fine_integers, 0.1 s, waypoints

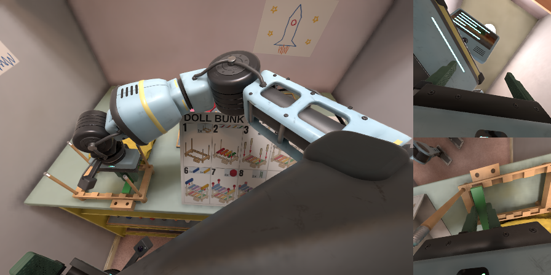R 484 48 77, -1 0 -100, 54 84 0, 21. L 225 92 305, 0 -20 98, 77 63 13, 110. Base. Head -30 50. Camera 162 -39 548, 56 -32 -77, -50 -87 0
48432,4806,7724,-8743,-30120,38,2108,22506,9192,30546,1884,851,-8685,11000,0,0,0,-5250,8710

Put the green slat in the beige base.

48514,4755,6124,-8752,-30157,5,0,22505,9172,30553,1940,911,-8716,11000,-54,-11,-4,-5247,8709
